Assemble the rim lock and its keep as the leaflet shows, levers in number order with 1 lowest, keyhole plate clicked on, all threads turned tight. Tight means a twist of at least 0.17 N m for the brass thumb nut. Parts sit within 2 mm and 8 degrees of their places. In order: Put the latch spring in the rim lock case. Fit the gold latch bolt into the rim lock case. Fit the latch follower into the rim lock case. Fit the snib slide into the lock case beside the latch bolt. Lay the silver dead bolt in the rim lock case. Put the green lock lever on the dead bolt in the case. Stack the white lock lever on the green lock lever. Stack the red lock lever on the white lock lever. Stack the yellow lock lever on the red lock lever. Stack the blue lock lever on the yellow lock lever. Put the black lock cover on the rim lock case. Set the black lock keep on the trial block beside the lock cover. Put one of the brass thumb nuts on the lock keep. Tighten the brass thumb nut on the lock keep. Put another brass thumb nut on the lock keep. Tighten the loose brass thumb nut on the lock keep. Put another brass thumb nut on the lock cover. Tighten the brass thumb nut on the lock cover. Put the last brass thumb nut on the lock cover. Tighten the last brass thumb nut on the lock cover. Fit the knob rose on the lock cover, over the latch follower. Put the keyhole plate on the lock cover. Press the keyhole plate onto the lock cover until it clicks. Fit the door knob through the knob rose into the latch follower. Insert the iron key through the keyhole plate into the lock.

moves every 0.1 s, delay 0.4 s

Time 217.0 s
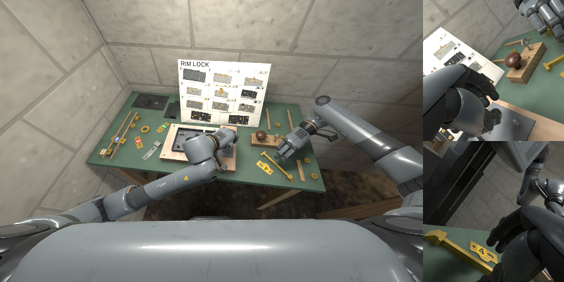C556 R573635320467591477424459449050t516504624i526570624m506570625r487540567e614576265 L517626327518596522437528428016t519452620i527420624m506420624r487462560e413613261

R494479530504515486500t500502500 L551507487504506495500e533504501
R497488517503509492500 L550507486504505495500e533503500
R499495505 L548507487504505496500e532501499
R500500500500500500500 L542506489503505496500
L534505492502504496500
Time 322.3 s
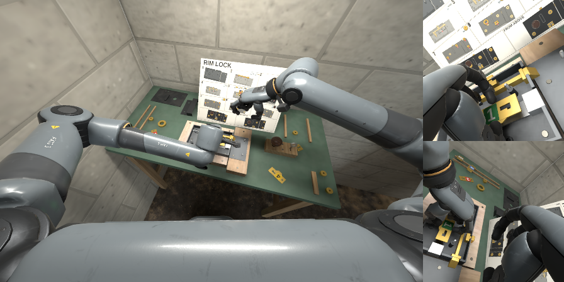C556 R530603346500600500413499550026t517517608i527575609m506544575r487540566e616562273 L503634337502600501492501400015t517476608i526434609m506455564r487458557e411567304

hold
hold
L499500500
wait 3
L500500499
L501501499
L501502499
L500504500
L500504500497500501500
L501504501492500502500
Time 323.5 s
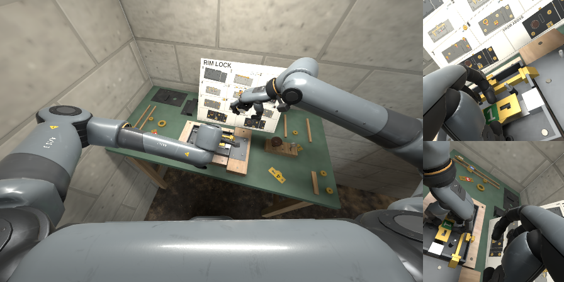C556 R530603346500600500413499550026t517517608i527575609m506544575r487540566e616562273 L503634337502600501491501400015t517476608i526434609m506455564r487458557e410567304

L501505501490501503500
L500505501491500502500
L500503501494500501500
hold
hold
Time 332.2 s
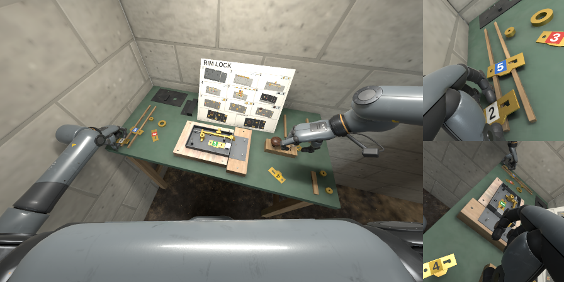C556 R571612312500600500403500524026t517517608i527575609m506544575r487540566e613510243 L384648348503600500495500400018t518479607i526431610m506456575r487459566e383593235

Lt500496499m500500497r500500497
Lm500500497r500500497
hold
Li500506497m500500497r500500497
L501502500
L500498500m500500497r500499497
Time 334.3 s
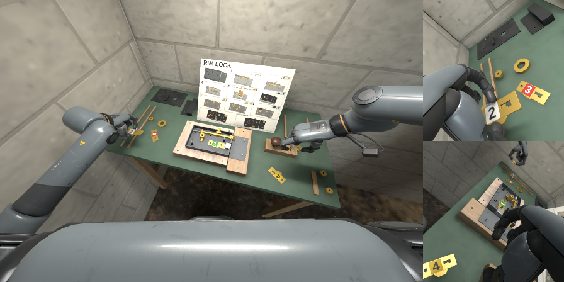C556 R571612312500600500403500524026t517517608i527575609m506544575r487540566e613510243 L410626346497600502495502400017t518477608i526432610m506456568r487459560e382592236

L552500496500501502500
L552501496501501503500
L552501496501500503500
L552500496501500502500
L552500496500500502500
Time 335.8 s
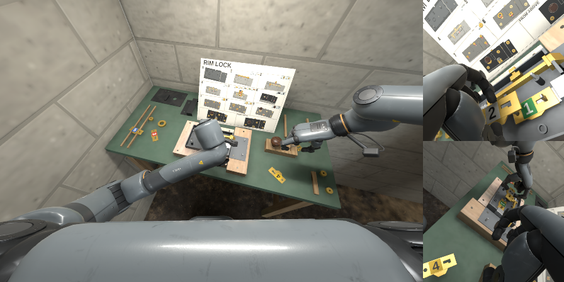C556 R571612312500600500403500524026t517517608i527575609m506544575r487540566e613510242 L495628338483598506494505400018t517477608i526432610m506455564r486458557e423612272

Lt501499499i500504499m500500501r500500501
Lt500499499m500501503r500501502
Lr500501503
L500500500500500499500m500501503
L499500499500501496500
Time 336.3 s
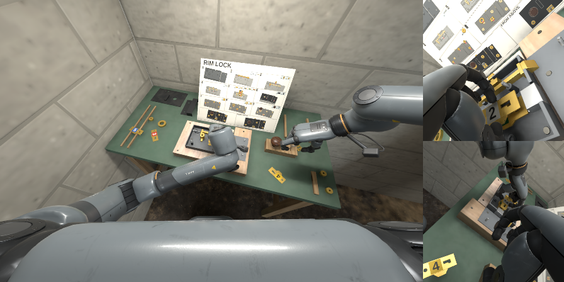C556 R571612312500600500403500524026t517517608i527575609m506544575r487540566e613510243 L502634338482598506493505400018t518477608i526432610m506455564r486458557e430612274

L499500498501503494500
L499500498501503496500
hold
hold
hold
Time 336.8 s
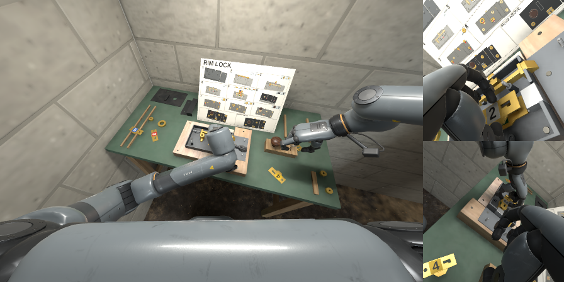C556 R571612312500600500403500524026t517517608i527575609m506544575r487540566e613510242 L502634338485599506492505400017t518477608i526432610m506456568r487459560e428613273

hold
hold
L500499499500500499500
L500500499499500498500
L499502500498500499500
L500504501497500500500
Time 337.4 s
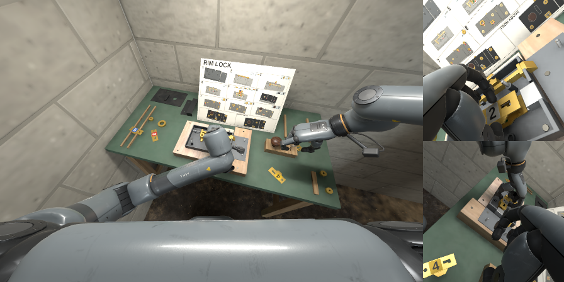C556 R571612312500600500403500524026t517517608i527575609m506544575r487540566e613510242 L502634337488599507490506401017t518477608i526432610m506456568r487458560e426613271

L500504501494500501500
L500504501491500502500
L500504501491500502500
L500505501493500502500
hold
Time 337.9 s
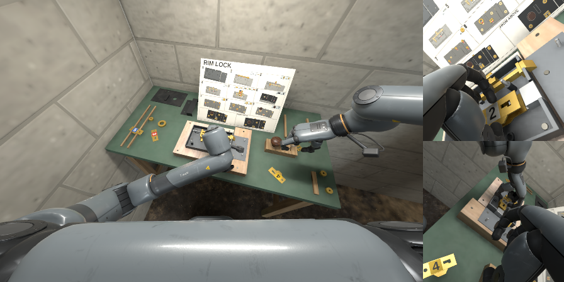C556 R571612312500600500403500524026t517517608i527575609m506544575r487540566e613510243 L502635337489599505490504401017t518477608i526432610m506456568r487458560e427613271

hold
hold
Lt500499499i500502499r500500501
Lt500499500i500501500r500500499
Lt500501500i500499500r500500499
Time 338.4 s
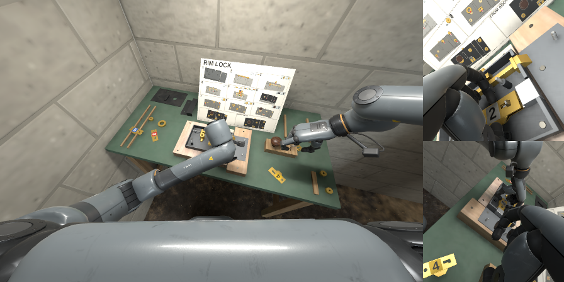C556 R571612312500600500403500524026t517517608i527575609m506544575r487540566e613510243 L502637337486599492490491401017t518478608i526432610m506456568r487458560e430613273

Lt500502500i500498500r500500499
Lt500503500i500497500
Lt500503500i500496500r500500501
hold
hold
L500497500
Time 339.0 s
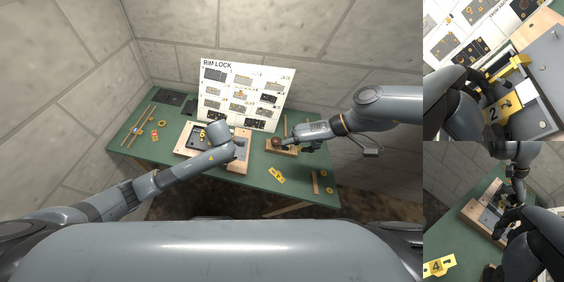C556 R571612312500600500403500524026t517517608i527575609m506544575r487540566e613510243 L502637337486599492490491401019t517479608i526431610m506456568r487459559e430613273

L500491500
L497483501500502499500t500499500i500499500m500500502r500501502
L490475503500506499500t500498500m500500504r500501504e489494506
L477475506500511499500i500500499m500500505r500501505e476493503
L463482509500514498500m500500504e464494494
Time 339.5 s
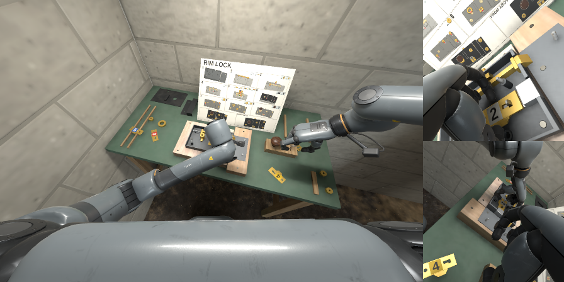C556 R571612312500600500403500524026t517517608i527575609m506544575r487540566e613510243 L502636337486599492490491401023t517481608i526428610m506456568r487459560e430613273

L454490511501514497500m500500503r500500502e458493486
L451495511501514497500r500500501
L451499511500515497500r500500501
L451500512500515497500
L451500513500515497500
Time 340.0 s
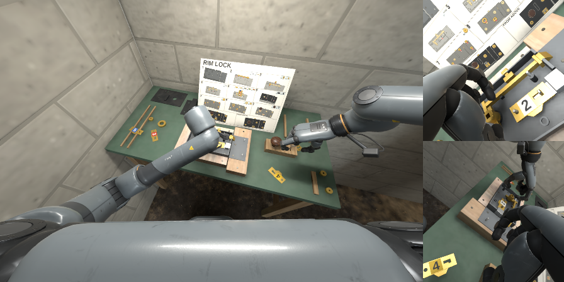C556 R571612312499600500403500524026t517517608i527575609m506544575r487540566e613510242 L490626341488599495473492404021t517480608i526428609m506457574r487460565e421610274

L451500513500515497500
L450500513500514497500
L451499512500514497500
L451500512500515497500
L451501513500515497500
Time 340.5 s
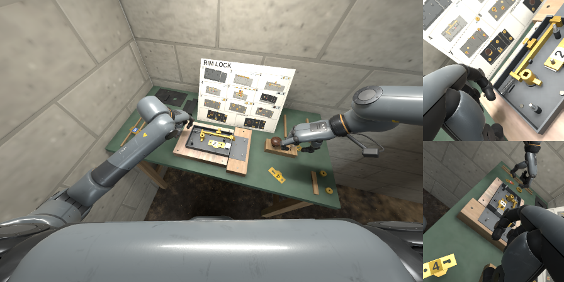C556 R571612312499600500403500524026t517517608i527575609m506544575r487540566e613510243 L463625348492600499446495416021t517479608i526428609m506457575r487460566e399604264

L452505512499515497500
L455511511499514497500
L465518509499513498500
L478523506499511498500
L490520503500507499500
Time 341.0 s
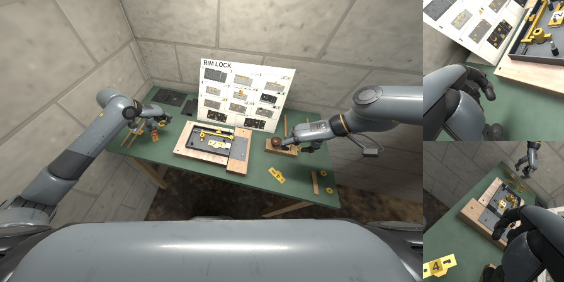C556 R571612312500600500403500524026t517517608i527575609m506544575r487540566e613510243 L436626355498600501425499434021t517479608i526428609m506457575r487460566e386593258

L497510500500503500500
hold
hold
hold
L499513502t500504500i500497500
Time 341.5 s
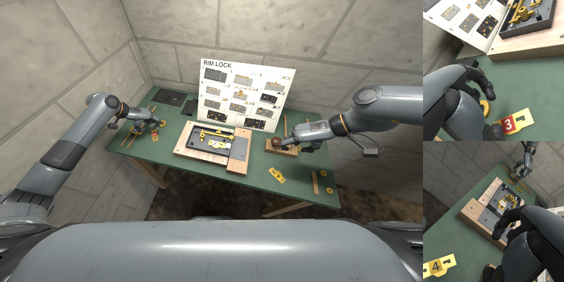C556 R571612312500600500403500524026t517517608i527575609m506544575r487540566e613510242 L423636358502600500414501449021t517479608i526428609m506457575r487460566e385591261

L498525503501501500500
L499528502
L499525501
L500520500
L500514499500500501500
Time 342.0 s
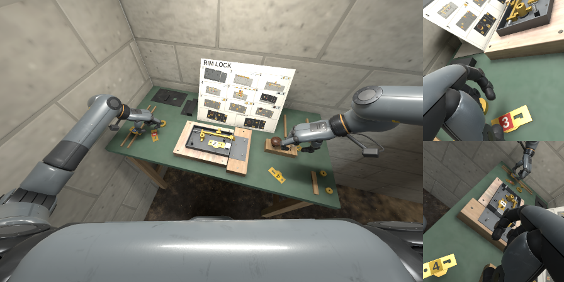C556 R571612312500600500403500524026t517517608i527575609m506544575r487540566e613510243 L423639359501600500414501450024t517481608i526426609m506457575r487460566e386592262

hold
L500502500
hold
hold
Lt500495500i500505500
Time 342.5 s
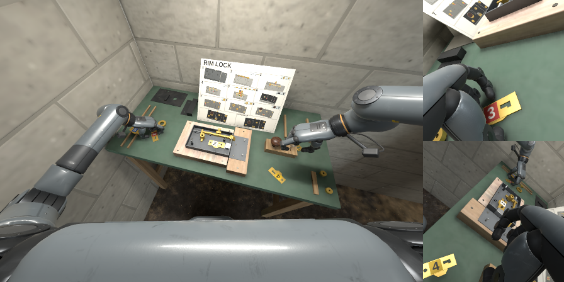C556 R571612312500600500403500524026t517517608i527575609m506544575r487540566e613510243 L422650359501600501413501450026t517483608i527425609m506457575r487460566e389595262

hold
Lt500495500i500505500
Li500505500
Li500505500
Lt500498500i500505500
Lt500497500i500505500
Lt500496500i500505500
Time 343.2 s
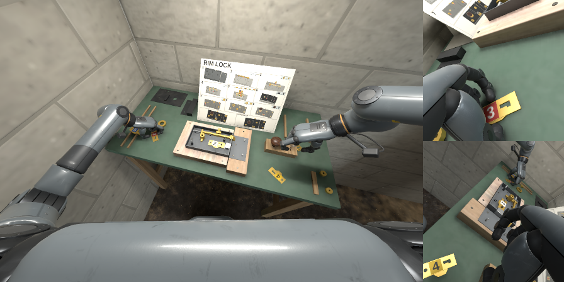C556 R571612312500600500403500524026t517517608i527575609m506544575r487540566e613510243 L422650359501600501413501450020t517479608i526430609m506457575r487460566e389595262

Lt500500499i500501500
Lt500497498i500503498m500500499r500500499
Lm500500497r500500497
Lt500495499i499505498
Lm500500497r500500497
Lm500500497r500500497
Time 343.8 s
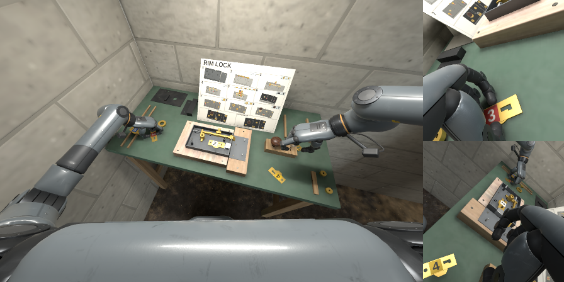C556 R571612312500600500403500524026t517517608i527575609m506544575r487540566e613510243 L422650359501600501413501450015t517477608i526435609m506457575r487460566e389595262

Lm500500497r500500497
L500498500
L500494500m500500497r500500497
L500490500
L500490500m500500497r500499498
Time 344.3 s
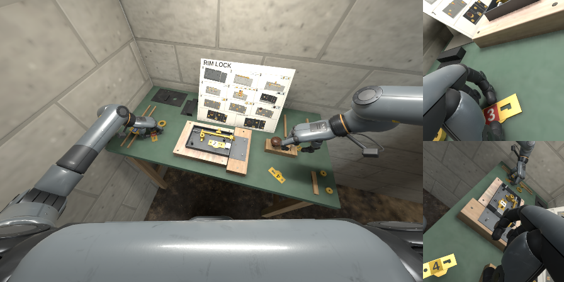C556 R571612312500600500403500524026t517517608i527575609m506544575r487540566e613510243 L422650359501600501413501450014t517475608i526434609m506456570r487460562e389595262

L501484500500498500500
L503473500500493500500m500499498r500499499
L511466497500489500500
L522465494500487500500
L533470491500486500500m500499499r500499499e501505492
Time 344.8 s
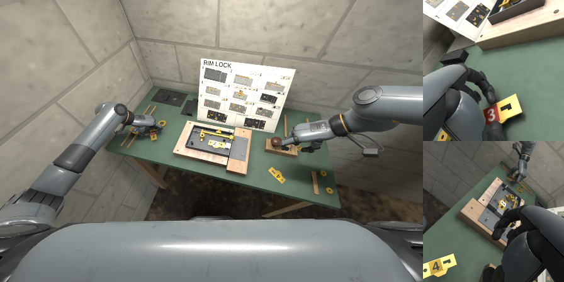C556 R571612312500600500403500524026t517517608i527575609m506544575r487540566e613510243 L423646359501600500413501450014t517476608i526435609m506456566r487459558e388594262

L543482489500485500500
L548492488500485500500
L549497488500485500500
L550500487500485500500
L550501487500485500500
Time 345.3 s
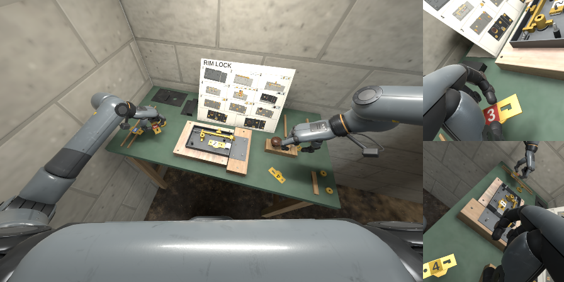C556 R571612312500600500403500524026t517517608i527575609m506544575r487540566e613510243 L434630356501600501427501432015t517476608i526435609m506455564r487458557e386593258

L549501487500485500500
L549500487501485500500
L550500487501485500500
L550500487500485500500
L549501487500485500500
